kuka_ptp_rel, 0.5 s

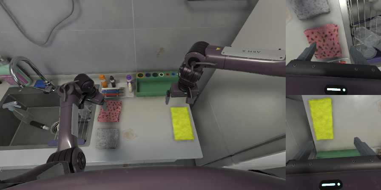R joints 91 42 -110 98 -70 -2 145, 475 -202 229, 0 0 -100, 0 100 0, 110. L joints 20 0 14 73 -59 -95 25, 526 239 128, -1 0 -100, 37 93 0, 91. Torso joints 912. Base. Camera 129 -4 811, 56 -3 -83, -5 -100 0

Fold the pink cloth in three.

L: PTP_REL {A1 1.00, A2 4.75, A3 -5.11, A4 -4.84, A5 -5.12, A6 6.60, A7 -9.08}
L: GRIP(82.2)
